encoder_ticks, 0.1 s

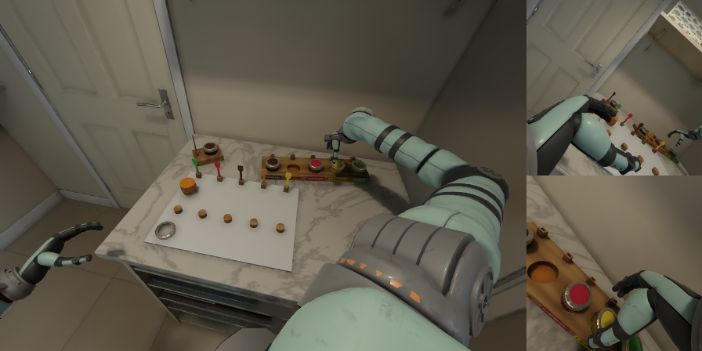R joints -30 74 31 89 75 -69 58, 295 -710 126, 0 0 -100, 64 -77 0, 72, tips 12 -3 105, 18 82 106, 3 81 105. L joints 42 22 -29 63 144 -68 18, 510 1 148, -50 -87 -3, -87 50 0, 69, tips 13 1 104, 17 -80 105, 3 -80 106. Torso joints 331. Base. Head -48 41. Camera 72 -65 587, 48 -56 -68, -74 -67 3
1711,2886,2399,3065,2901,1263,2712,72,12,-3,105,18,82,106,3,81,105,2521,2295,1718,2769,3683,1279,2254,69,13,1,104,17,-80,105,3,-80,106,331,0,0,2048,1504,2514

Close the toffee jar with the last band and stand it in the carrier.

1708,2908,2377,3184,2885,1206,2843,72,12,-4,105,18,82,106,3,82,105,2522,2294,1717,2769,3682,1279,2254,68,13,2,104,17,-81,105,3,-80,106,331,0,0,2048,1504,2514
